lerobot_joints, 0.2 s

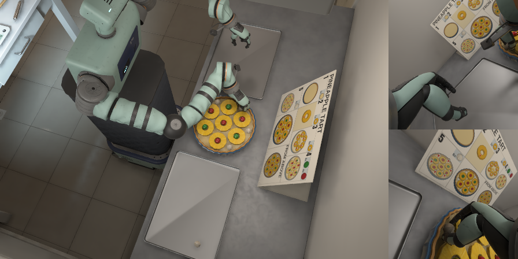R joints 81 17 -66 78 75 -123 143, 575 13 32, 0 0 -100, 87 -50 0, 11, tips 13 23 104, 13 56 105, 5 36 59. L joints 94 85 -86 128 77 -72 96, 503 243 135, 0 0 -100, -100 0 0, 24, tips 13 -14 105, 13 -65 106, 5 -37 62. Torso joints 180. Base. Camera 694 -605 1293, -20 34 -92, 94 32 -9
{"right_j1.pos": 80.7, "right_j2.pos": 16.5, "right_j3.pos": -66.1, "right_j4.pos": 77.7, "right_j5.pos": 74.5, "right_j6.pos": -123.3, "right_j7.pos": 143.5, "right_grip.pos": 13, "right_thumb_x.pos": 12.8, "right_thumb_y.pos": 22.8, "right_thumb_z.pos": 104.4, "right_index_x.pos": 12.9, "right_index_y.pos": 55.8, "right_index_z.pos": 105.4, "right_middle_x.pos": 5.2, "right_middle_y.pos": 36.4, "right_middle_z.pos": 59.5, "left_j1.pos": 94.5, "left_j2.pos": 85.2, "left_j3.pos": -85.7, "left_j4.pos": 127.9, "left_j5.pos": 77.3, "left_j6.pos": -72.1, "left_j7.pos": 96.4, "left_grip.pos": 29, "left_thumb_x.pos": 12.8, "left_thumb_y.pos": -14.3, "left_thumb_z.pos": 104.7, "left_index_x.pos": 13.0, "left_index_y.pos": -64.5, "left_index_z.pos": 105.5, "left_middle_x.pos": 5.0, "left_middle_y.pos": -36.7, "left_middle_z.pos": 62.2, "t1.pos": 180.3, "forward.pos": 0.0, "left.pos": 0.0, "turn_left.pos": 0.0}

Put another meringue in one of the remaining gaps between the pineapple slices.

{"right_j1.pos": 80.7, "right_j2.pos": 16.5, "right_j3.pos": -66.0, "right_j4.pos": 77.7, "right_j5.pos": 74.7, "right_j6.pos": -123.4, "right_j7.pos": 143.5, "right_grip.pos": 18, "right_thumb_x.pos": 12.8, "right_thumb_y.pos": 20.0, "right_thumb_z.pos": 104.4, "right_index_x.pos": 12.9, "right_index_y.pos": 59.4, "right_index_z.pos": 105.4, "right_middle_x.pos": 5.6, "right_middle_y.pos": 36.4, "right_middle_z.pos": 59.9, "left_j1.pos": 94.5, "left_j2.pos": 85.2, "left_j3.pos": -85.7, "left_j4.pos": 127.9, "left_j5.pos": 77.4, "left_j6.pos": -72.1, "left_j7.pos": 96.4, "left_grip.pos": 29, "left_thumb_x.pos": 13.3, "left_thumb_y.pos": -14.2, "left_thumb_z.pos": 104.7, "left_index_x.pos": 13.0, "left_index_y.pos": -65.2, "left_index_z.pos": 105.5, "left_middle_x.pos": 5.2, "left_middle_y.pos": -36.3, "left_middle_z.pos": 61.8, "t1.pos": 180.2, "forward.pos": -0.2, "left.pos": 0.0, "turn_left.pos": 0.0}
